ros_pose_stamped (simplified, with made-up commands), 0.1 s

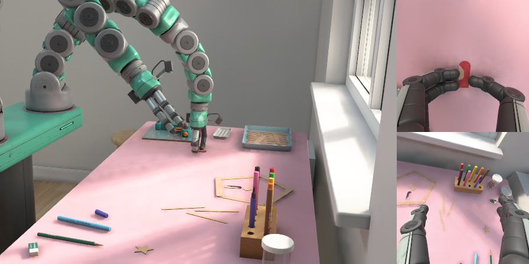R 662 -300 236, 72 -10 -69, 10 -96 24, 126, tips 0 -75 146, 12 74 147, -12 74 147. L 590 235 -2, 0 0 -100, 2 -100 0, 14, tips 0 17 128, 12 -13 129, -12 -13 129. Camera 956 -1428 545, -21 94 -27, 97 22 3
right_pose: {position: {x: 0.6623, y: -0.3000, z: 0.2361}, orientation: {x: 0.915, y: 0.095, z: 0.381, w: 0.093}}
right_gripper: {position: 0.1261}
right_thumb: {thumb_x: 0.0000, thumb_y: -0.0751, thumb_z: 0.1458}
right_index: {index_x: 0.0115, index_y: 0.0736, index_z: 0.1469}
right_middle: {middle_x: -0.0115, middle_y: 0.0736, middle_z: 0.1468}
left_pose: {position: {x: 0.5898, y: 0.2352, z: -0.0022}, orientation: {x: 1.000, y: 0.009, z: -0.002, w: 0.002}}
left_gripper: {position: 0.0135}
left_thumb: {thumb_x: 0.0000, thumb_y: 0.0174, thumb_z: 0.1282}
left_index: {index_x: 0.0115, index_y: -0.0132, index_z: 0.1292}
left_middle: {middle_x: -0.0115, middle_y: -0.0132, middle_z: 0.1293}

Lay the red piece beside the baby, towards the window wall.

right_pose: {position: {x: 0.6623, y: -0.3001, z: 0.2361}, orientation: {x: 0.915, y: 0.095, z: 0.381, w: 0.093}}
right_gripper: {position: 0.1259}
right_thumb: {thumb_x: 0.0000, thumb_y: -0.0743, thumb_z: 0.1459}
right_index: {index_x: 0.0115, index_y: 0.0745, index_z: 0.1469}
right_middle: {middle_x: -0.0115, middle_y: 0.0735, middle_z: 0.1469}
left_pose: {position: {x: 0.5908, y: 0.2351, z: 0.0018}, orientation: {x: 1.000, y: 0.008, z: -0.001, w: 0.003}}
left_gripper: {position: 0.0000}
left_thumb: {thumb_x: 0.0000, thumb_y: 0.0127, thumb_z: 0.1268}
left_index: {index_x: 0.0115, index_y: -0.0098, index_z: 0.1288}
left_middle: {middle_x: -0.0115, middle_y: -0.0099, middle_z: 0.1284}
